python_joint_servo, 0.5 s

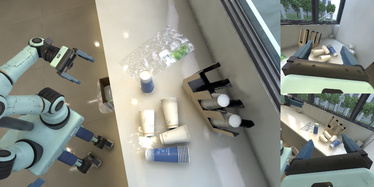R joints -10 -16 -12 123 65 69 40, 268 -70 366, 23 96 -16, 89 -14 43, 94. L joints 94 -46 -17 142 81 101 61, 116 350 390, 99 8 -10, 7 -100 -5, 94. Torso joints 282. Camera 545 213 1009, -27 25 -93, 84 53 -10
right.servo_j([-0.177, -0.271, -0.216, 2.149, 1.127, 1.200, 0.704])
right.gripper.move(0.094)
left.servo_j([1.641, -0.802, -0.292, 2.483, 1.408, 1.771, 1.064])
left.gripper.move(0.094)
torso.move(0.282)

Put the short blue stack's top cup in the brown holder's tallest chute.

right.servo_j([-0.138, -0.297, -0.219, 2.251, 1.126, 1.202, 0.664])
left.servo_j([1.625, -0.771, -0.371, 2.492, 1.305, 1.781, 1.002])
torso.move(0.321)
